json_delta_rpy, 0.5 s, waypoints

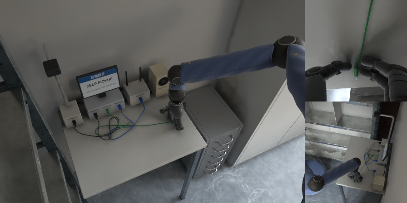R 765 -274 3, -1 -6 -100, 97 -24 0, 21, tips 0 -22 158, 15 21 160, -15 21 160. Base. Camera 166 247 1166, 53 -33 -78, -51 -86 2

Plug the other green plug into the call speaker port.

{"arm": {"position": {"x": -2.8, "y": 0.8, "z": -1.9}, "rotation": {"roll": 0.1, "pitch": 0.3, "yaw": 6.0}, "grip": 0.14, "thumb": {"thumb_x": 0.0, "thumb_y": -0.5, "thumb_z": 0.1}, "index": {"index_x": 0.0, "index_y": 0.4, "index_z": 0.4}, "middle": {"middle_x": 0.0, "middle_y": 0.5, "middle_z": 0.0}}}
